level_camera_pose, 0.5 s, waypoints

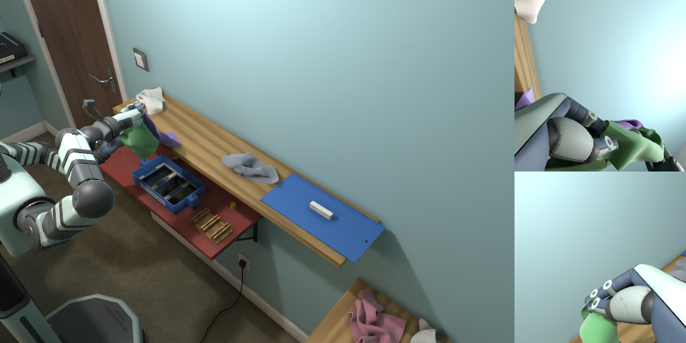R -377 739 1083, -8 13 99, 100 1 8, 0, tips 14 43 103, 20 47 107, 4 36 104, -10 38 103. L -474 886 1136, 44 -79 -43, -71 0 -71, 0, tips 12 -31 105, 18 -41 105, 3 -40 106, -11 -39 102. Base. Camera 2116, 1 69 73, 100 -1 0
R406685521492513599600501508000t500500500i500500500m500500500r500500500 L382722534544421457429500429000t500500500i500500500m500500500r500500500 B500500500

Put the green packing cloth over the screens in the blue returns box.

R408696516462510592592501538000t503530482i495474488m501492495r500501500 L375710541567470432429501429000t506465481i497520489m502512493
